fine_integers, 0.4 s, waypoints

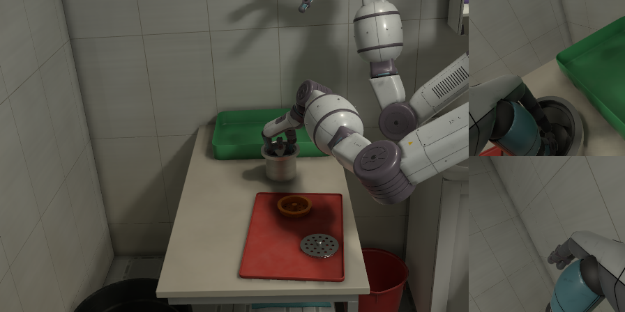R 703 -336 536, 74 52 -42, 66 -70 28, 119, tips 21 -14 152, 30 130 154, 6 130 155. L 729 -177 72, -1 -13 -99, -100 -7 2, 2, tips 22 -42 153, 24 -74 155, 9 -56 78. Camera 479 1485 947, 21 -86 -46, -98 -20 -7
70349,-33636,53554,-22536,-11300,-15854,11900,2133,-1357,15192,2994,12958,15360,576,13026,15452,72869,-17686,7247,22171,-20710,1219,237,2231,-4207,15298,2388,-7393,15466,883,-5575,7819

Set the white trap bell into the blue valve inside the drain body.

70347,-33632,53553,-22533,-11303,-15853,11900,2124,-1353,15192,2996,12954,15362,572,13023,15453,72869,-17679,7259,22173,-20710,1218,744,2281,-3835,15319,2389,-7707,15478,881,-5475,7961
